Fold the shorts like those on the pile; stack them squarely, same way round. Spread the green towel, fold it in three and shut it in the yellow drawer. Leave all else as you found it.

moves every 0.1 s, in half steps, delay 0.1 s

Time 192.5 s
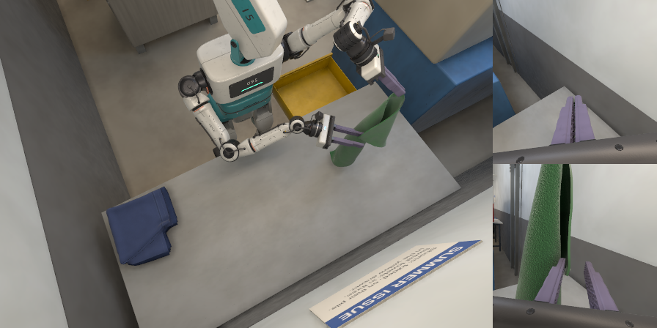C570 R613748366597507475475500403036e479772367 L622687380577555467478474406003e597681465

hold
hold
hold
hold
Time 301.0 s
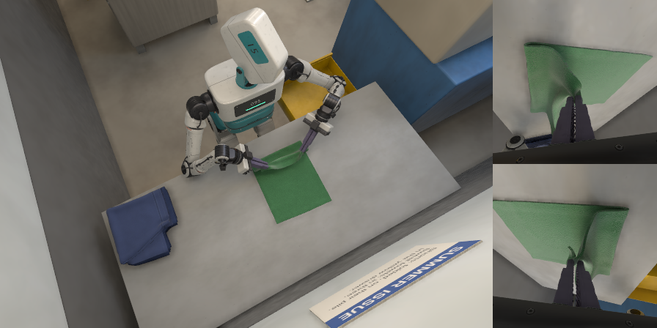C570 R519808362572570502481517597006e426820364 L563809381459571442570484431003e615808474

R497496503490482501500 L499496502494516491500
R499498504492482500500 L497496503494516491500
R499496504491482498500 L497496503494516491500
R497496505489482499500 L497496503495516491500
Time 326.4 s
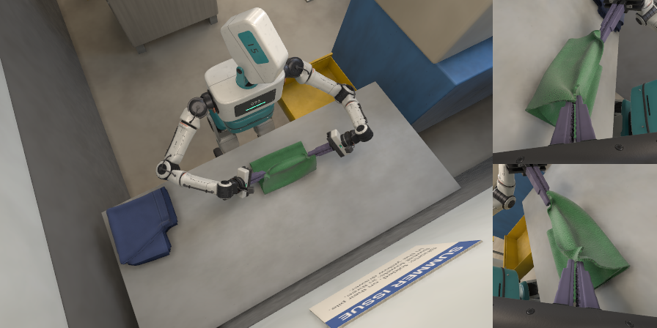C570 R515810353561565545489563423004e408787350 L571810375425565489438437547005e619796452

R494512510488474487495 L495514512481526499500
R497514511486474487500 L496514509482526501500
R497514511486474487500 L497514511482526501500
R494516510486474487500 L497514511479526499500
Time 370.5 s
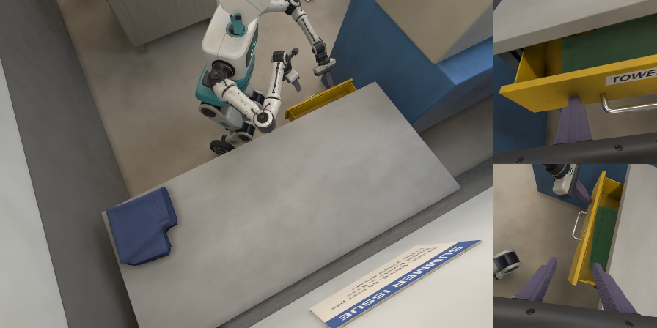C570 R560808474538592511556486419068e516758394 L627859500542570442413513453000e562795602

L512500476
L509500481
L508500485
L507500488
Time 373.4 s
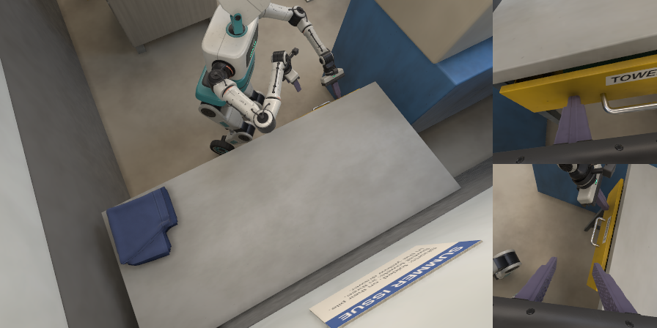C570 R560808474538592511556486419068e516758394 L636859482542570442413513453000e568797583

L505500488
L505500488
L505500488
L507500488
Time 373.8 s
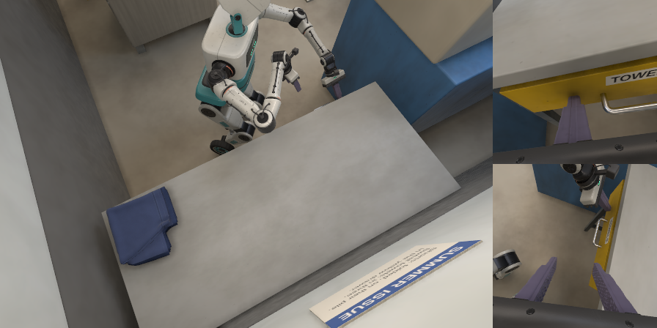C570 R560808474538592511556486419068e516758394 L637859480542570442413513453000e568797581

L500500500
hold
hold
hold
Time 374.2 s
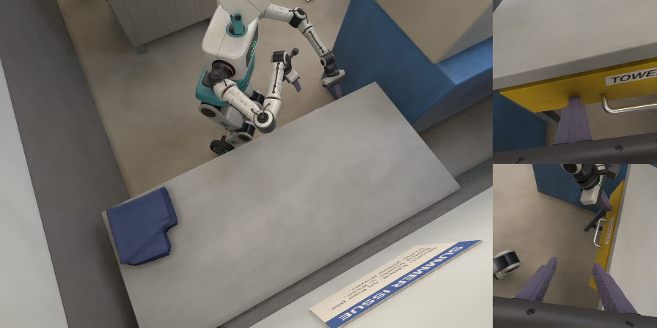C570 R560808474538592511556486419068e516758394 L637859480542570442413513453000e568797581

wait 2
L496500507
L492498517
L486496531
L482492540500498500514
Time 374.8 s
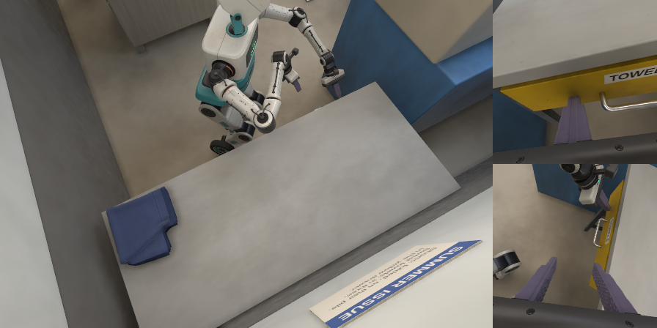C570 R560808474538592511556487419068e516758394 L636859481542569441413513453000e568797583

L479482545501500502500
L477474546503500503530
L477466546505500505500
L477466546508500506516
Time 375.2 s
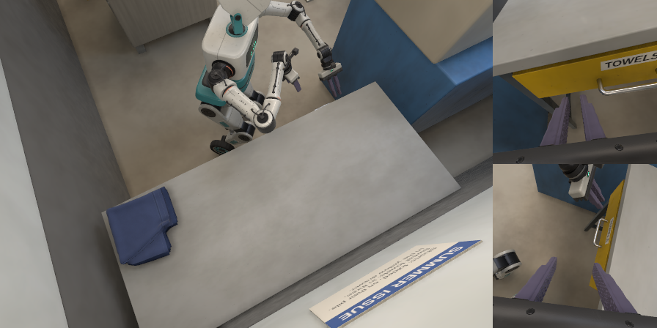C570 R560808474538592511556487419068e516758394 L632855491542570442413512452030e566795593

L478462543508500506500
L479460539505500505514
L484454533505502505500
L486450531508502506514
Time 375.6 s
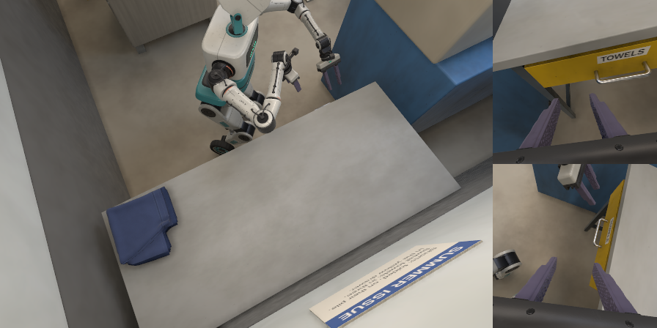C570 R560808474538592511556487419068e516758394 L627847500539574446413512452060e564789602

L485448529508500506500
L484450527505500505511
L488454524505500505500
L490460523505500505505e499472513
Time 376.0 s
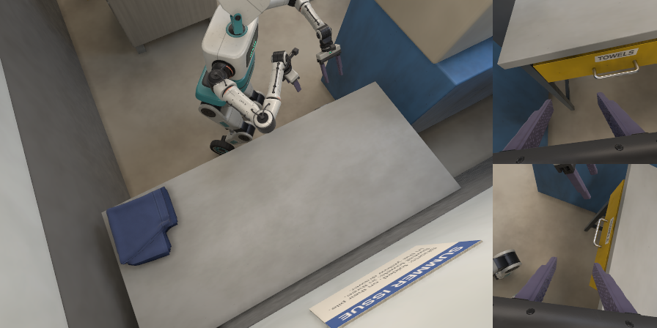C570 R560808474538592511556487419068e516758394 L624836507536578449412511453085e563783607

L492470517505500503500e499478511
L495480512e500484506
L497490505e501492502
hold
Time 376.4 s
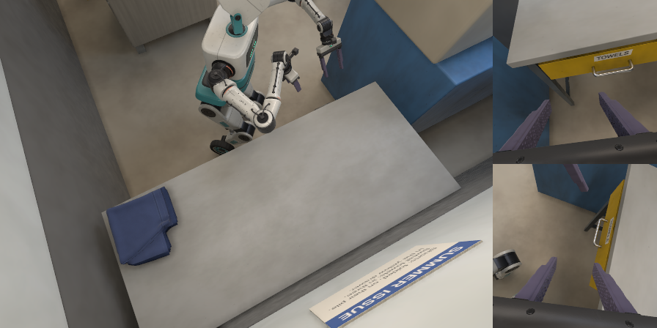C570 R560808474538592511556486419068e516758394 L622829510535580452412510453090e563779609

hold
hold
hold
hold
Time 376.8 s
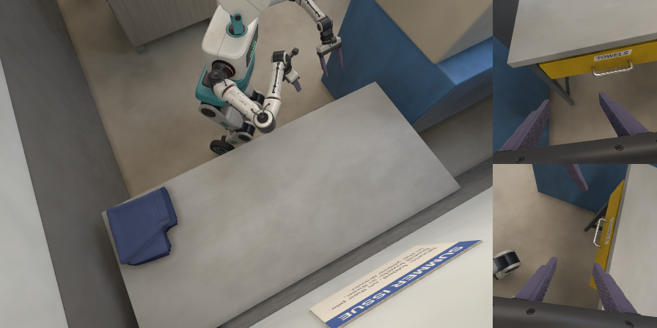C570 R560808474538592511556486419068e516758394 L622828511535581452412510453090e563778609

hold
hold
hold
hold
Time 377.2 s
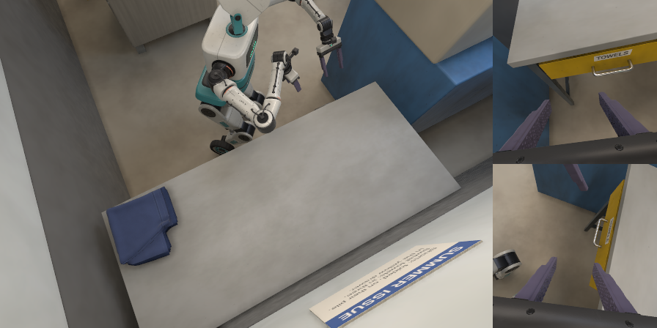C570 R560808474538592511556486419068e516758394 L622828511535581452412510453090e563778609

done
